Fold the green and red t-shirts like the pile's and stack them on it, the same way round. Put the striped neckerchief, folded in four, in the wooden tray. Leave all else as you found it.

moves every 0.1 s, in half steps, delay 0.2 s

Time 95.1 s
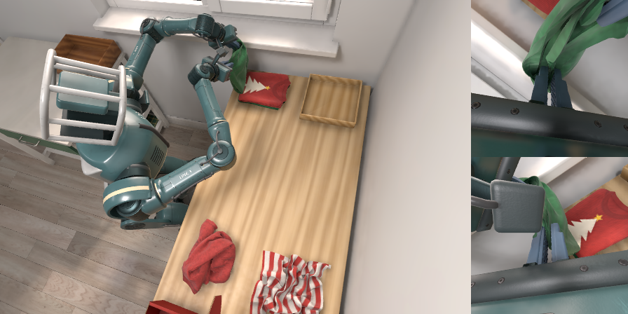C564 R463706450540556573581516443007e460689340 L470708475540584536409540507007e384685488

hold
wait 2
L500498500500502500500
hold
hold
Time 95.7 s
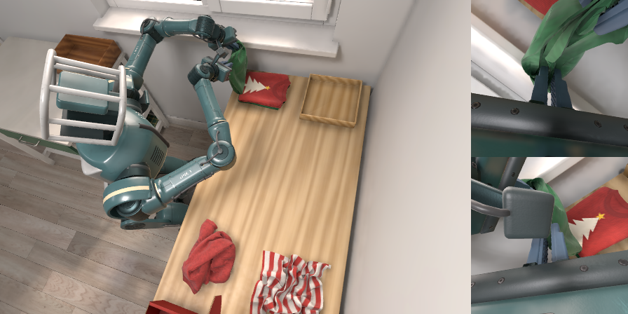C564 R462706451539556573581517444007e460690340 L470708474539585536408539507007e385685488

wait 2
R507504497 L506504499
R513508495501502498500 L512508496
R520510492500502497500 L522512493
R524512490500502497500 L527512492500500497500
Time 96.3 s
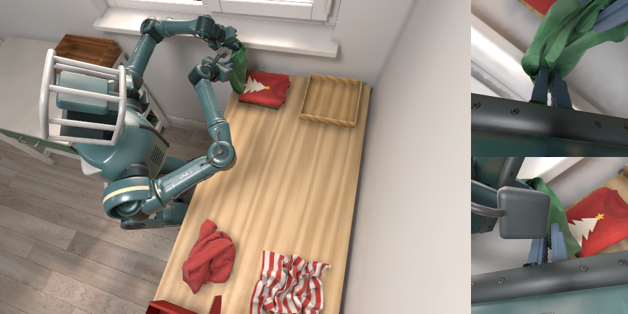C564 R463706450539556573581516444007e460690340 L470709474539585536408539508007e385685488

R531516487500502497500 L531514490
R534518487500502497500 L534516490
R535516488498502496500 L537518489
R537516489 L537516489502502501500e532494486
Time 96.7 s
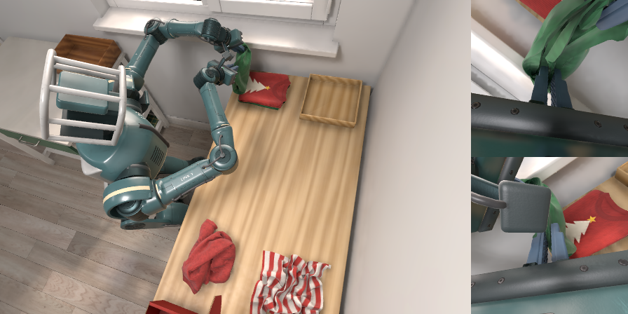C564 R469709448542555572581514443007e461692337 L476712472540584536409540507007e389686487

R537514489500502497500 L537514489
R538514487500502497500 L538512487502502501500
R535516488500502497500 L537516489500500503500
R535518488500502497500 L536516491502500504500
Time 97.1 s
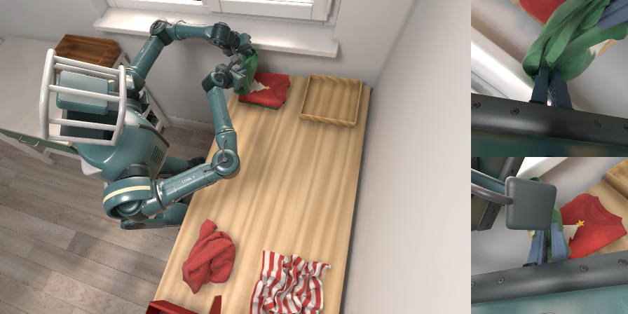C564 R477712446544555571580512441007e463693334 L484715470540584536409540508007e396685484

R534518490500502497500 L536518491
R532518488500502497500e505504486 L533520491502502501500
R531520490e505500486 L533522491502502501500
R531522490498502499500e503506492 L533522491502500504500
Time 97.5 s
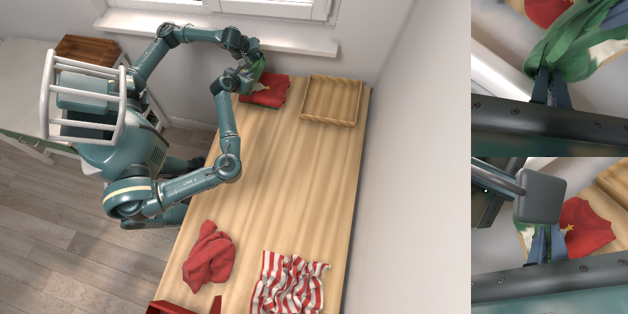C564 R484716443546555570580510440007e464696331 L492719467538585537408537509007e403686480

R531526490 L532524493
R530526492498500499500 L532526493502500501500
R529528493498500499500 L529528493502502501500
R529530493498502499500 L529530493502502504500
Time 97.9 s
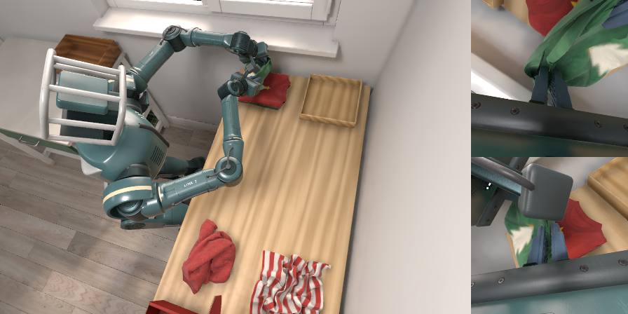C564 R491721441547555569579509440007e465697329 L499724466536586537407535509007e409687475

R527532492498502499500 L529530493502500504500
R526532491 L526530494
R525530493500502497500 L523530494502500504500
R523530494 L523532494
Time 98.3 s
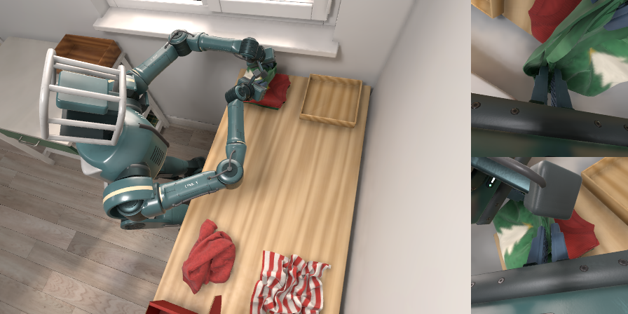C564 R497728440548555568579508439007e465700328 L505730464534586538406533510007e415689471

R522532496498500499500 L523532494502502504500
R521534495 L522532496501502506500
R518534495498500499500 L522534496
R519536494498502499500 L521536498502500504500
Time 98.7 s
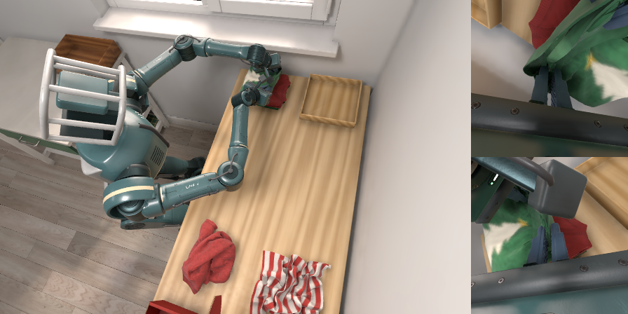C564 R502734439549555568579506439007e464704327 L510737463532587539405530510007e420692466

R519536497 L519536497501500506500
R517538497 L519534497501502506500
R514534498497500500500 L516532499
R512530496 L513528499500502503500
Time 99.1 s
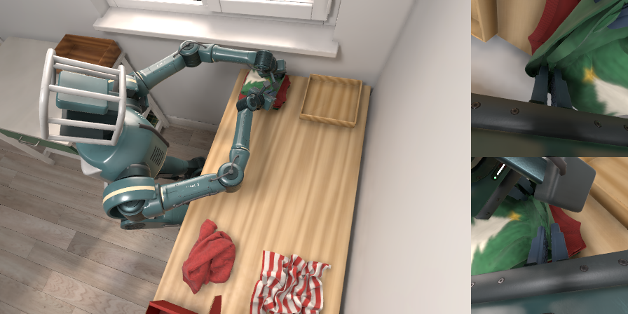C564 R506742438549555567578505438007e464707328 L514745462528588539404526511007e425695460

R509528497 L510526500
R509528497497502500500 L507528500500500503500
R507528497 L506528502
hold
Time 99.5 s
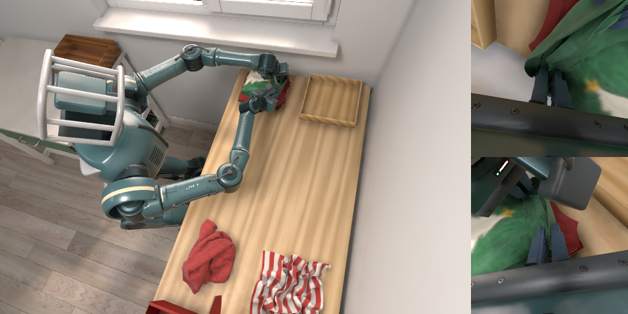C564 R507745438549554568579505439008e463709328 L516747461527588539404525512007e427696455

hold
hold
hold
hold
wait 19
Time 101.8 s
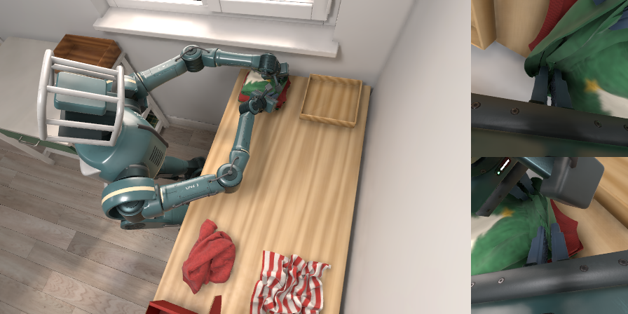C564 R508745438550554568579505438008e463710328 L516748461527588540404524512007e428697454

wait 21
R504518498 L503518500
R504512498 L501508498
R505510496 L503506500
R505508496496500502503 L503504500497500500504
R505508496 L506504499
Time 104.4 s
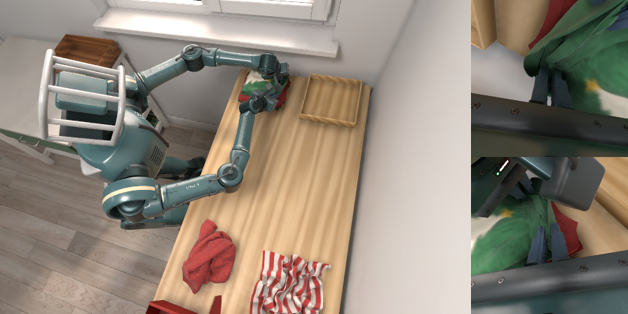C564 R508745438550554568578505438008e463710328 L516747461527588540404524512007e428696455

R508508496497502500506 L508504499498500499510
R508506496 L509504497
R508506496499500502506e503490500 L509504497500500500506
R511504495e503492500 L511504495
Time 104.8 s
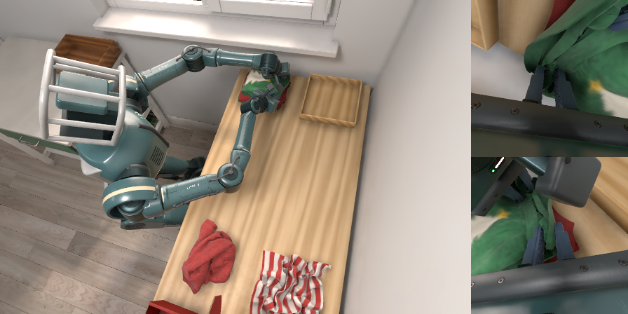C564 R509745437550555567578504438017e463709328 L517747461527588539404524511017e428696454

R512504494499500502506e503494500 L512504496500500500507
R515504493e501496498 L515502496
R517502493498500499507 L517504493498500499506
R520502492 L522502493
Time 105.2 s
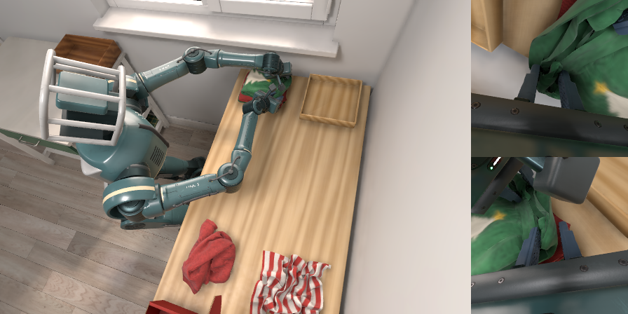C564 R511745436549556567578505438029e464708328 L519747460526588540404524511030e430696451

R520500492 L523502492
R513500495
L507502497
L502502501500500500500
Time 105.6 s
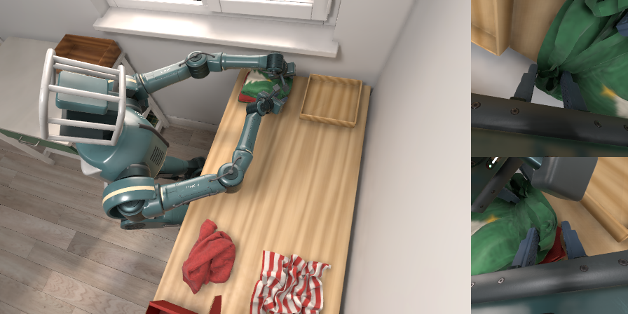C564 R515745434550556567578504438036e464707327 L523747459526588539404524511036e433696444

hold
hold
hold
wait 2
R499504502
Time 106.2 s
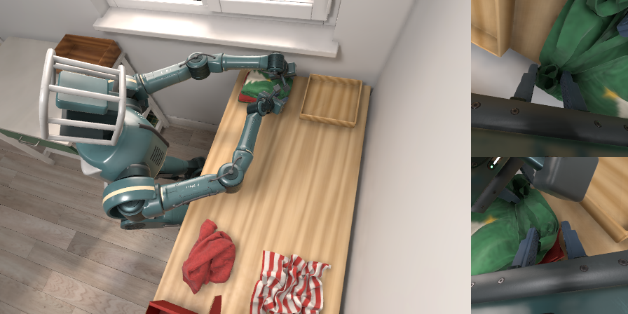C564 R515745434550556566578504438036e464707327 L523747459526588539404524511036e434696443

hold
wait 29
R503500500 L504502498500502497500
R508500499 L508502499498502496500
R511502498498502499500 L511502498497502493500
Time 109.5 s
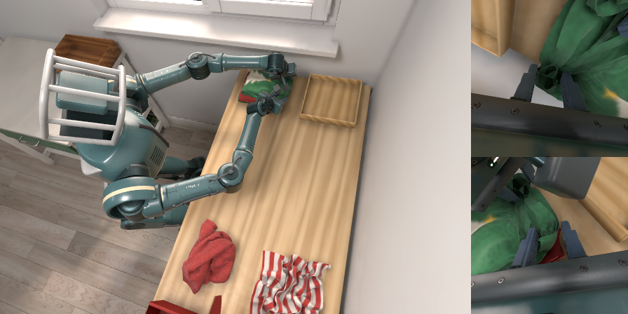C564 R515745434550556567578504438036e464707327 L523747459526588539404524511036e434696443

R514502498500502497500 L513502495497502491500
R516502494500502497500 L515502496498502489500
R517502493500502497500 L518502495498502489500
R519502494498502496500 L519502494496504488500
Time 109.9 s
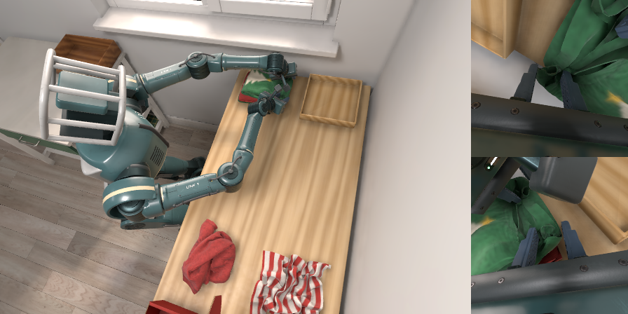C564 R517745434551555566578503437036e464707328 L525747458531587537405528512036e433696444

R519502494498502496500 L521504495496504488500
R518502495498502496500 L521504495496504488500
R518502495501502496500 L520504492496504488500
R517502497501502496500 L519504494495504489500
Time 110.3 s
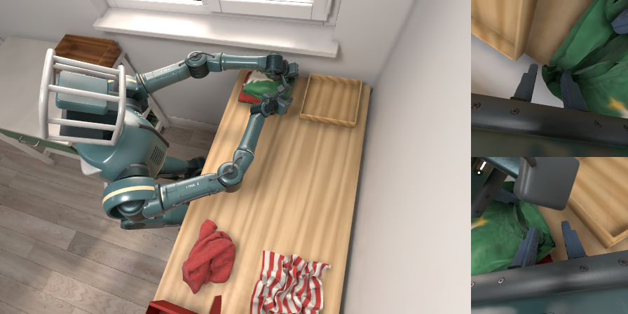C564 R520745432553555565577501436036e464707328 L529746457539585535408536513036e432697445

R515502496500502497500 L516504494495504489500
R512500496 L513504495497502491500
R509496494500502497500 L512500496499502492500
R507490493 L511496495497502493500
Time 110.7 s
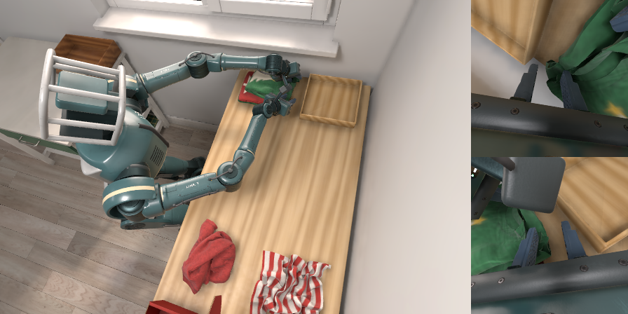C564 R524746431555553564576499435036e463707328 L532746456546583532411544515036e432697446

R506484492 L509490494
R502482490498500499500 L503486495498500496500
R501484491 L502484494499502494500
R499486494 L501488498
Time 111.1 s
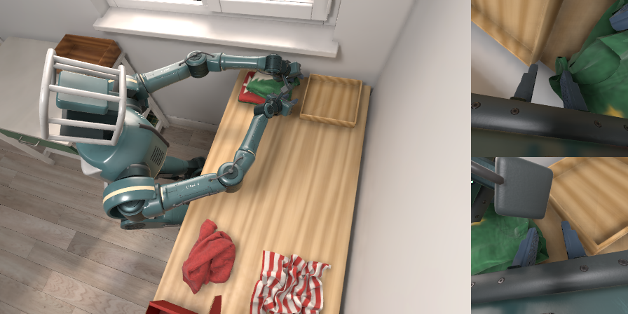C564 R526744430557553563576497435036e464706327 L534745455550581530413548515036e432697447

R501490496 L503492500
L501496498
hold
hold
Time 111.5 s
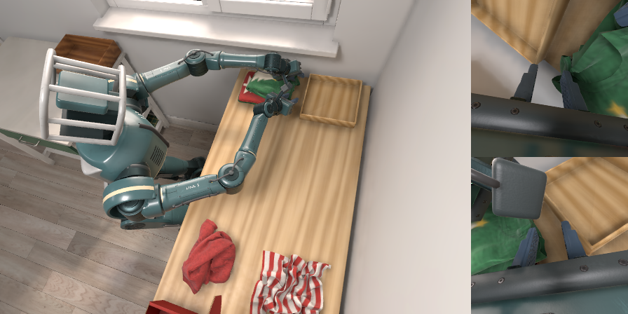C564 R525741428557553563576497435036e465705325 L535742454552580529415550515036e431697448

hold
hold
R493490493 L495492497
R489476485499500502500 L489484492499500502500
R484460474498500503500 L481472489499498504500
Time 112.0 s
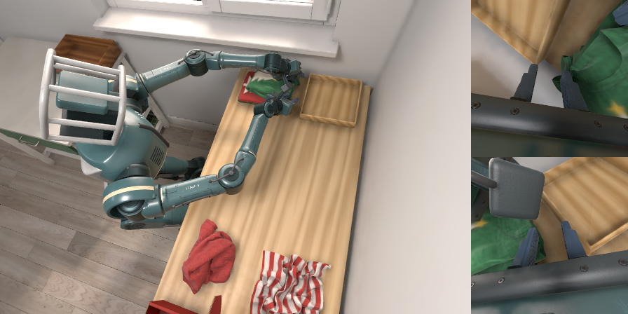C564 R526741428557553563576497435036e465705325 L534742454552580529415550515036e431696448

R477454467495500504500 L473464486498498506500
R473452459494498505500 L464462485497500508500
R469456454491498506500 L457464482497502508500
R468464451488496506500e509460452 L448466483499504509500
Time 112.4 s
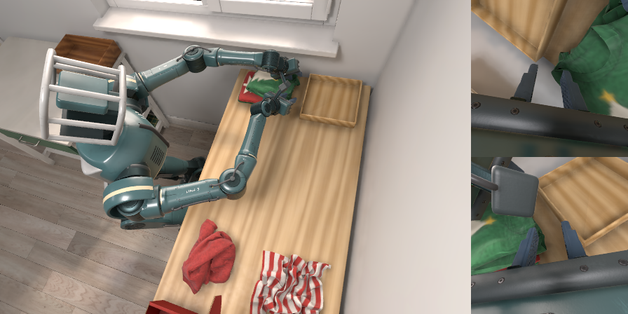C564 R522733423556555562576497435036e467701318 L531737452550582529413548514036e429693452

R467470450487492505500 L439468482501506508500
R468474448485490504500 L431470484501508508500
R467476446483490503500 L424470486501508508500
R467480446483490503500 L419474487501508508500
